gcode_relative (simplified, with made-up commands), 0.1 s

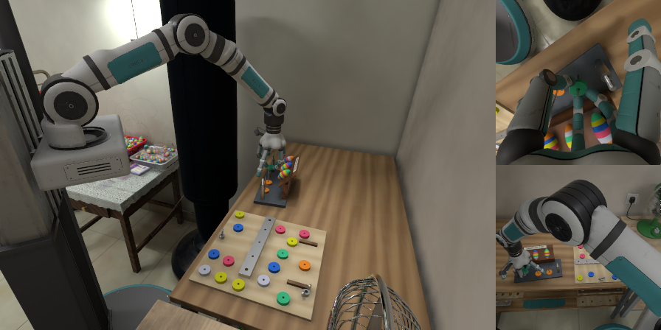R 700 79 72, -1 0 -100, 77 -64 0, 25, tips 0 -21 146, 100 -32 139, 12 17 146, -12 16 146, -100 -33 140. Camera 169 -811 612, 38 80 -46, 90 -43 1

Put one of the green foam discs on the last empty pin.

G91 G1 X0.0 Y0.0 Z-12.3 A0.0 B0.0 C0.0 S10.2
M100 (little) -1.2 0.0 -0.5
